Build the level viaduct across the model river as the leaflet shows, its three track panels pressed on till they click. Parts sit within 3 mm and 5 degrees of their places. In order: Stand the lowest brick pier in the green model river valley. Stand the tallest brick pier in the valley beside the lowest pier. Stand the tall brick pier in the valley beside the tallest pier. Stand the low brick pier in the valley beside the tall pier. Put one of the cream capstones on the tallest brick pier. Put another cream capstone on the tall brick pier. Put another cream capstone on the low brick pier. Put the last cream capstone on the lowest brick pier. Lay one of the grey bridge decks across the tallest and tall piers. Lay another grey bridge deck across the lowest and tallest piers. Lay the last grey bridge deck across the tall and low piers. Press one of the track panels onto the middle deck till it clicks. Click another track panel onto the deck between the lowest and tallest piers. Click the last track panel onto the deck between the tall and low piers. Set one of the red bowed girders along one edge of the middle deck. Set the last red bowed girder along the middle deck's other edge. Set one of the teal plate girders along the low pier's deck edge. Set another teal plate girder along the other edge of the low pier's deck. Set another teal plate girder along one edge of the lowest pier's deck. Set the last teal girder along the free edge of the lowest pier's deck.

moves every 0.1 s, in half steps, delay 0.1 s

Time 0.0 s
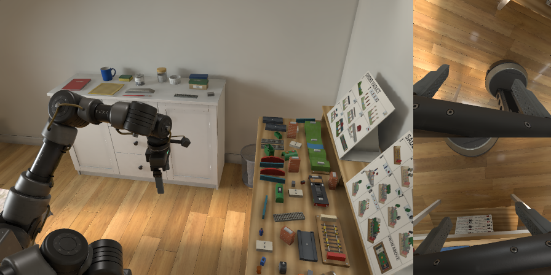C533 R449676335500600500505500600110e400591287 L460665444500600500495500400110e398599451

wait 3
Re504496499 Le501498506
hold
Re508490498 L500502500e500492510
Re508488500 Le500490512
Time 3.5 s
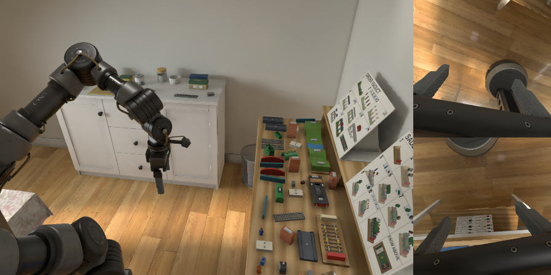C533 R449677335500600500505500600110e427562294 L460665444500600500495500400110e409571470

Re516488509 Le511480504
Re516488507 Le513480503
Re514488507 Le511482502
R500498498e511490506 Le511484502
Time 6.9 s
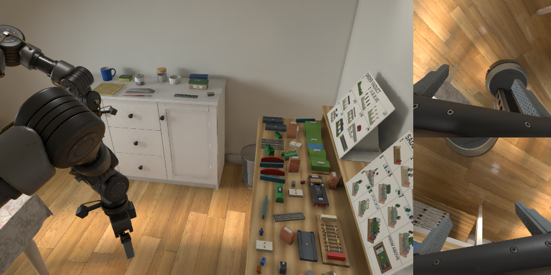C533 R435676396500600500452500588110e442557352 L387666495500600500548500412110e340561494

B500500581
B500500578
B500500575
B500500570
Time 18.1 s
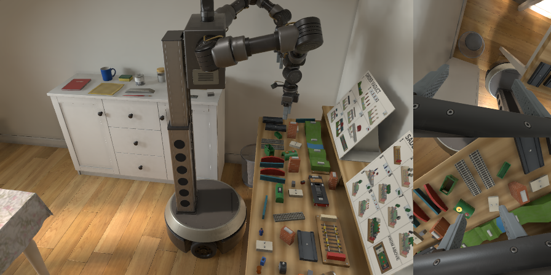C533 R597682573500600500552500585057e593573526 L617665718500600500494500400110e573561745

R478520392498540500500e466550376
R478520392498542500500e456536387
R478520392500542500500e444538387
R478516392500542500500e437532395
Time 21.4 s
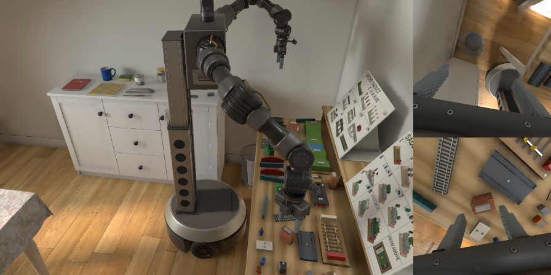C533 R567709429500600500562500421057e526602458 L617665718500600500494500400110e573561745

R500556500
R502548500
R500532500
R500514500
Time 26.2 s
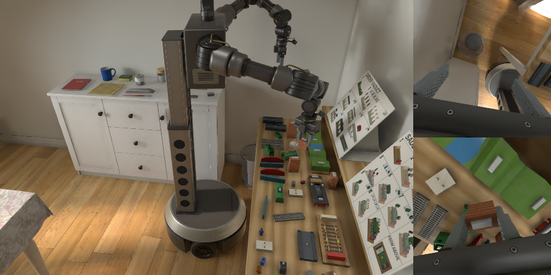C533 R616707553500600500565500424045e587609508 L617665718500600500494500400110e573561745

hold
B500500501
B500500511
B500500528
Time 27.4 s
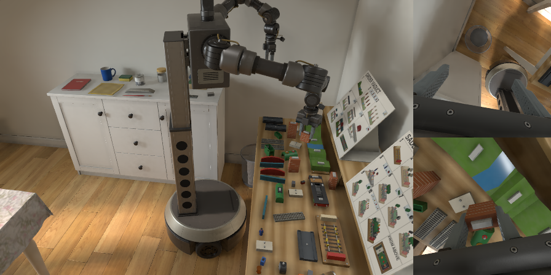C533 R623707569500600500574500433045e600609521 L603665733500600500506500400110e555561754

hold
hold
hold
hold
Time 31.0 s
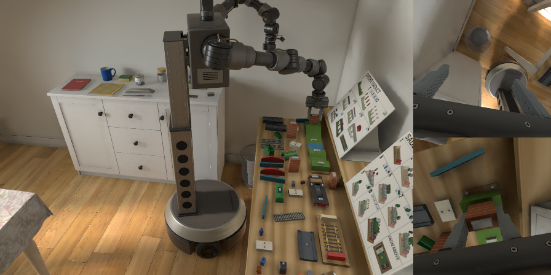C533 R648708615500600500598500480045e595616590 L603665733500600500506500400110e556561754

R500504500500500500511
R500502500
hold
hold
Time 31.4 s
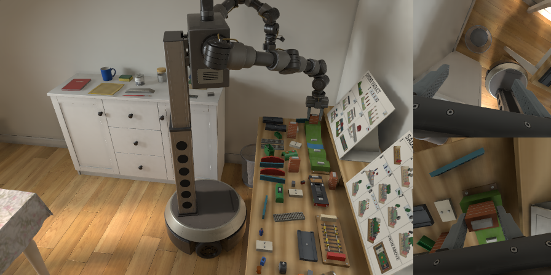C533 R648709616500600500598500480056e595616590 L603665733500600500506500400110e556561754

hold
hold
hold
hold
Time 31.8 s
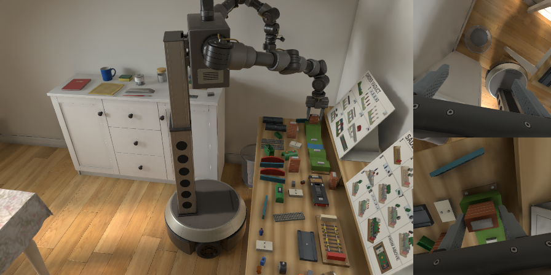C533 R648709616500600500598500480056e595616590 L603665733500600500506500400110e556561754

hold
R500484498
R500462498
R495430497
R484416493
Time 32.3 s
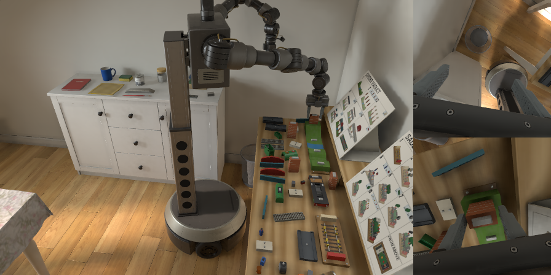C533 R648703616500600500598500480056e599609584 L603665733500600500506500400110e556561754

R459432480500496500500
R431464465500492502500
R415486456500490502500
R404502453500488502500e511484404
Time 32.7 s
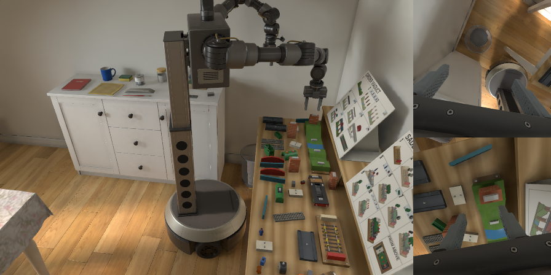C533 R640692612500600500599500483056e605601567 L603665734500600500506500400110e556561754

R398516454500486502500e503490416
R401526455500488502500
R421534465500492502500
R455536479498496502500
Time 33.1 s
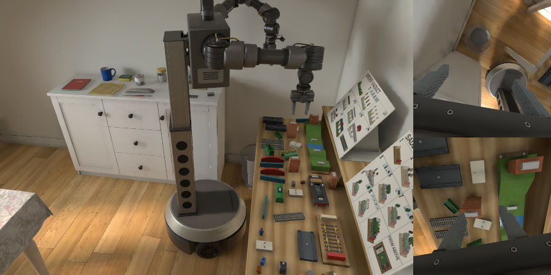C533 R620694602501600500600499492056e606599549 L603665733500600500506500400110e556561754

R480528490498498502500
R493514495
hold
hold
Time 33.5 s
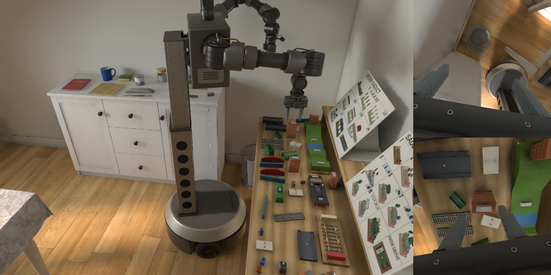C533 R614699600500600500600500495056e605603546 L603665733500600500506500400110e556561754

hold
hold
R502502500500506500500
R502502502500512500500
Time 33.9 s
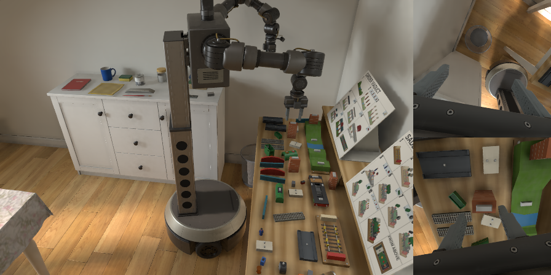C533 R614699599500600500600500495056e605603546 L603665733500600500506500400110e556561754

R502500502500522500500
R504500501500530500500
R504500499500526500500
R502502500500516500500
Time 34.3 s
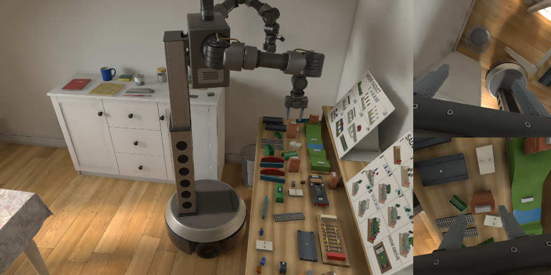C533 R614700600500600500597500477056e605605546 L603665733500600500506500400110e556561754

R502512500500508500500
R500524500
R500538500
R500546500
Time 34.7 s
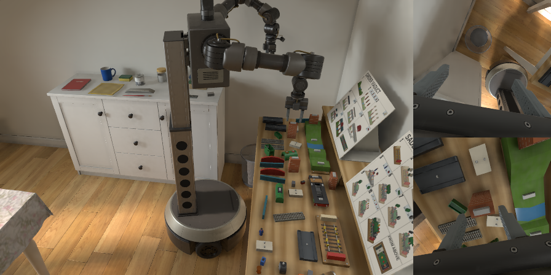C533 R615702600500600500596500472056e605607546 L603665733500600500506500400110e556561754

R500540500
R498528500
hold
hold
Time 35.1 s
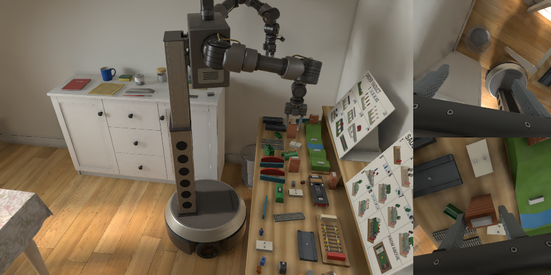C533 R615710600499600500596500472056e604612548 L603665733500600500506500400110e556561754

R500500500
R500500500500500500460
R500500500500500500460
R500500500500500500460
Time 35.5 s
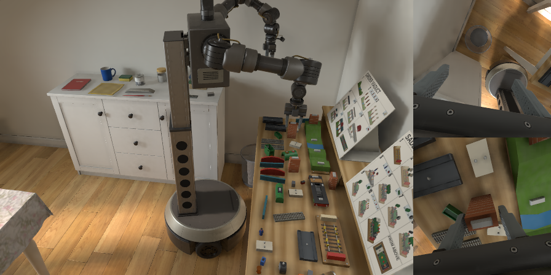C533 R615711600500600500596500472046e604613548 L603665733500600500506500400110e556561754

R500500500500500500460
R500500500500500500490
R500500500500500500490
R500500500500500500490
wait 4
R500488500
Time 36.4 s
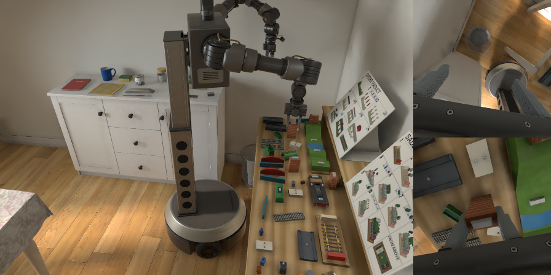C533 R615711600500600500596500472045e604613548 L603665733500600500506500400110e556561754

R500474498
R501450496
R508434488
R526442468500496500500
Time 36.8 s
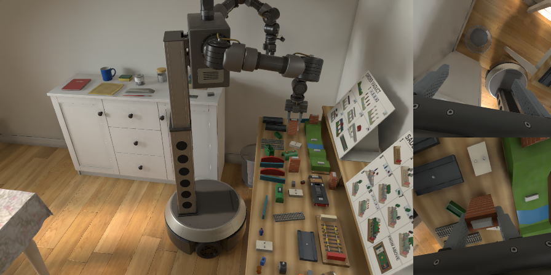C533 R615703599500600500596500472045e605609546 L603665733500600500506500400110e556561754

R542466446500492500500
R552490436500490500500
R550504438500490500500
R538506455500494500500
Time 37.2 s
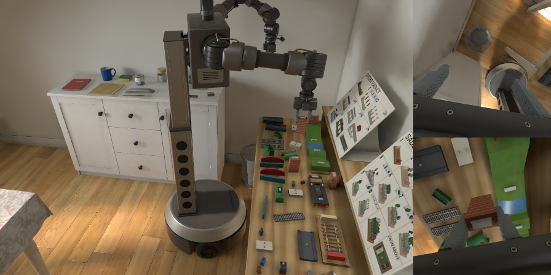C533 R624697588500600500597500477045e605602538 L603665733500600500506500400110e556561754

R523502473500496500500
R510500488
hold
hold
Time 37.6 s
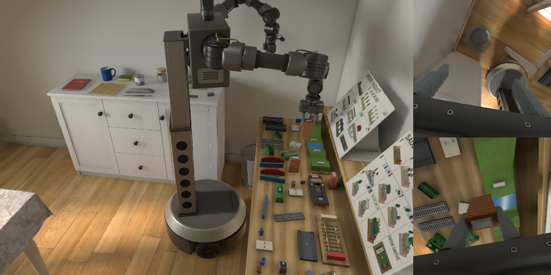C533 R628698583500600500598500480045e604602535 L603665733500600500506500400110e556561754

hold
R515498503
R534498507
R558506512
R568516514
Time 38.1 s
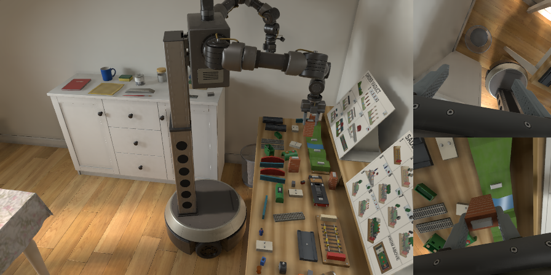C533 R632698583499600500598501480045e605602537 L603665733500600500506500400110e556561754

R549528510500500498500
R521534504
R504530499
R500520498
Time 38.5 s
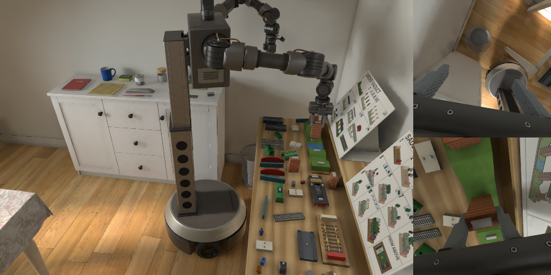C533 R642703586500600500598500480045e605605546 L603666734500600500506500400110e556561754

R500516498
R500514500
R500512502
R500512500
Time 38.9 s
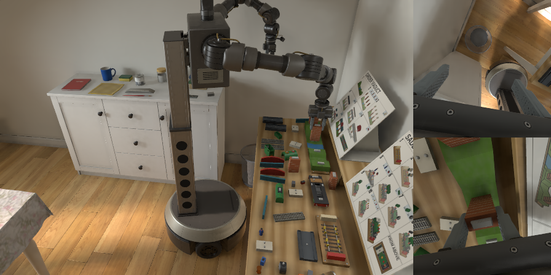C533 R642707586500600500598500480045e605608547 L603665733500600500506500400110e556561754

R500506498
R500504498
hold
hold
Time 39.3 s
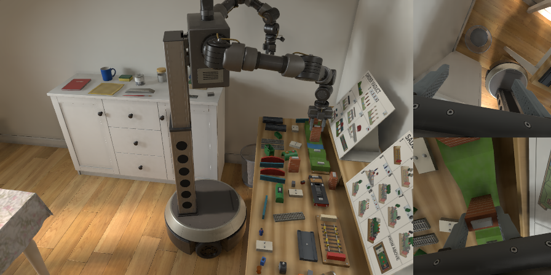C533 R642708586500600500598500480045e605609548 L603665733500600500506500400110e556561754

R500504498500500500511
R500502498
hold
hold
hold
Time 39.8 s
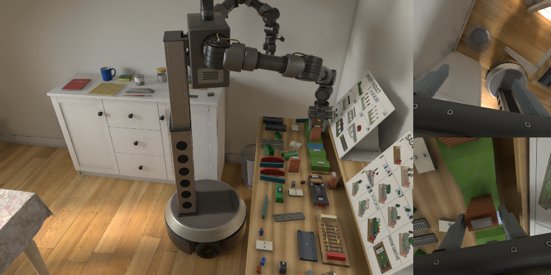C533 R642709585500600500598500480056e605609547 L603665733500600500506500400110e556561754

hold
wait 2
R500486500
R500470500
R500444500
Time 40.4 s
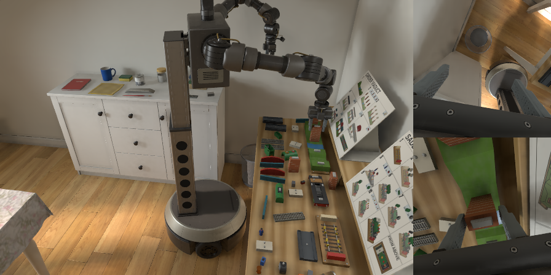C533 R642708586500600500598500480056e605608547 L603665733500600500506500400110e556561754

R495430495
R473454477
R450496457
R440530445
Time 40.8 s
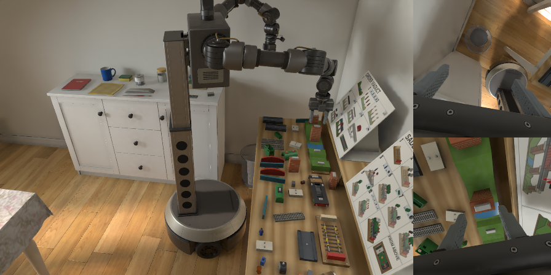C533 R638696583500600500598500480056e605601537 L603665734500600500506500400110e556561754

R440548445
R443560453
R453562463
R468552476
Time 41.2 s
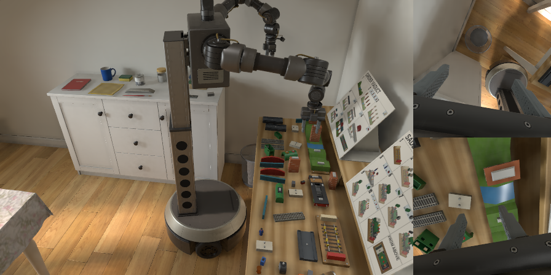C533 R626707572500600500598500480056e601608525 L603665733500600500506500400110e556561754

R485534489
R495518497
hold
hold
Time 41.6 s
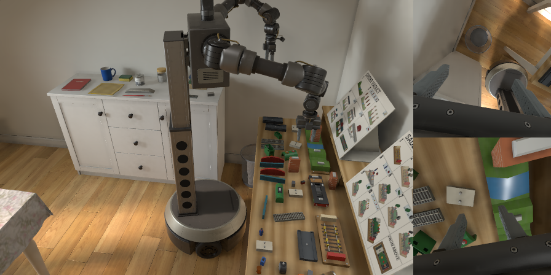C533 R623713569500600500598500480056e600611523 L603665733500600500506500400110e556561754

hold
B500500495
B500500481
R499500496 L502500498 B500500464
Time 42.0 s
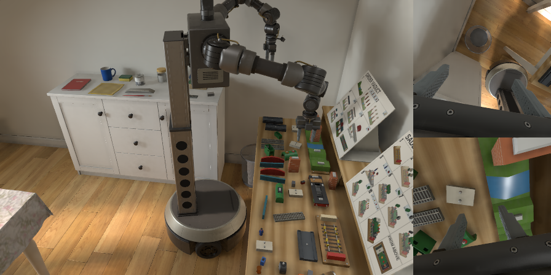C533 R623713568500600500598500479056e600611523 L604665732500600500505500400110e556561754

B500500456
B500500460
B500500477
R499498504
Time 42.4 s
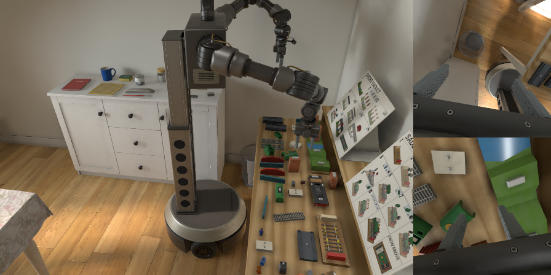C533 R616714551500600501594500467056e586611509 L618665716500600500493500400110e574561744

L496502509
L498502509
hold
R501502496
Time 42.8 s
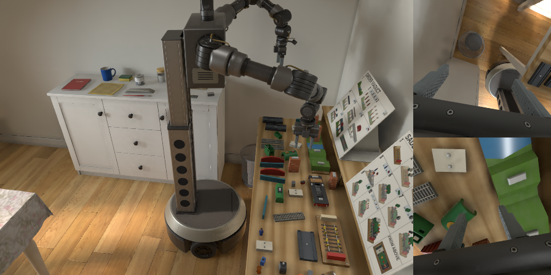C533 R616713553500600500595500468056e587611510 L617666718500600500493500400110e573561744

hold
hold
hold
hold
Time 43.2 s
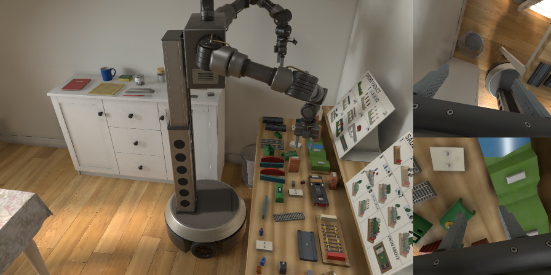C533 R616713552500600500595500467056e587611510 L617665717500600500493500400110e573561744

hold
R494496489
R485488479500498500500
R473476461500494500500
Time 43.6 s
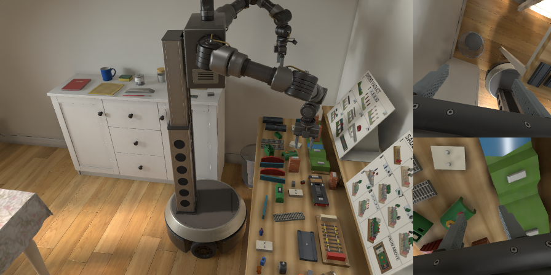C533 R615713551500600500595500468056e587611509 L617665718500600500493500400110e573561744

R462466447500492500500
R456462434500492500500
R453462430500492500500
R453468430500492500500
